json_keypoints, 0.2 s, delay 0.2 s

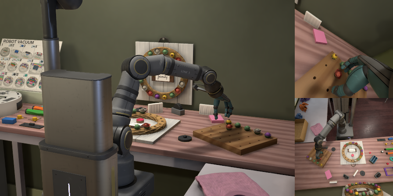R 528 -252 872, 0 0 -100, 86 -51 0, 49, tips 13 8 104, 20 70 105, 5 70 106. Base. Camera -1119 -681 1381, 88 41 -25, 43 -90 0
{"arm": {"points": [528.5, -252.4, 991.5, 498.3, -234.7, 871.7, 557.7, -270.0, 871.4], "thumb": [12.5, 8.4, 104.3], "index": [20.1, 69.9, 105.5], "middle": [5.2, 70.3, 105.6]}, "base": [0.0, 0.0, 0.000]}

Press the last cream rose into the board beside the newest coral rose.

{"arm": {"points": [544.0, -362.0, 988.7, 518.2, -340.2, 868.6, 570.9, -384.0, 868.9], "thumb": [12.0, 8.4, 104.3], "index": [20.0, 69.7, 105.4], "middle": [5.2, 70.4, 105.5]}, "base": [-0.2, 0.0, 0.000]}
